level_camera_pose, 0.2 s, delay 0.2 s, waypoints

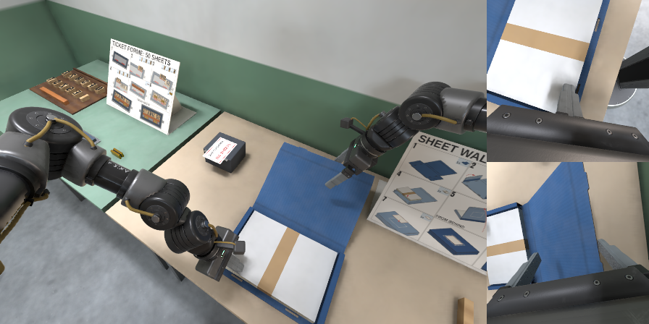R 275 549 456, -39 91 11, 48 10 87, 110. L -14 652 216, 49 87 -5, -42 18 -89, 0. Base. Head 0 48. Camera 1512, 0 74 67, 100 0 0
R569637364461591511548510587110 L497663304549587495458518411000 B500500500 E500500

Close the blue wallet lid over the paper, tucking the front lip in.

R560616349459591502543518588108 L497665304549587495458519411000
